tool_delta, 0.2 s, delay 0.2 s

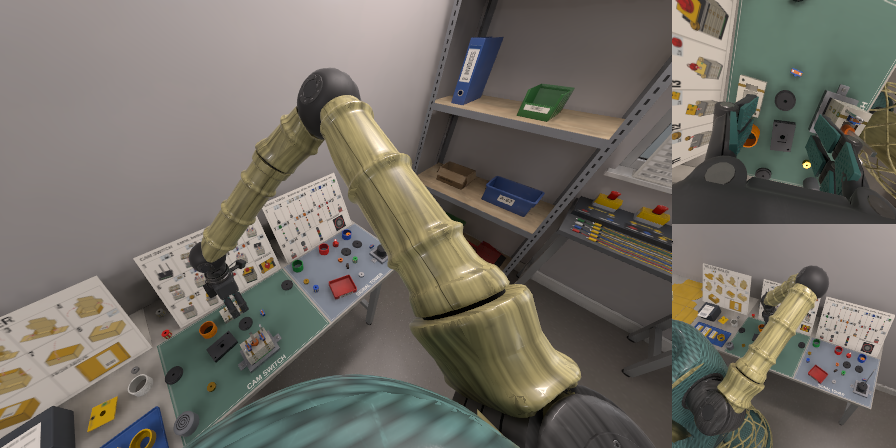R -338 689 385, 1 100 -1, 67 -1 -74, 74. Base. Camera 839, 0 66 75, 100 0 0

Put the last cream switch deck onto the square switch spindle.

R485431560501500500500 B500500500
